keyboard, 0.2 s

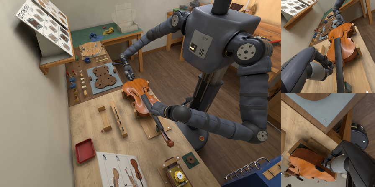R -124 729 845, 41 0 -91, 0 100 0, 0, tips 14 42 125, 16 53 126, 6 43 70, -10 40 62, -21 39 56. L 64 629 424, -9 98 19, 69 20 -70, 0, tips 15 -42 124, 24 -50 125, 6 -50 125, -10 -41 60, -22 -40 55. Base. Camera 1610, -4 73 68, 100 6 0

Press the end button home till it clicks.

R> d1 s2 thumb 1 -1 -1 index 0 1 0 ring 0 0 -1 little 0 1 -1
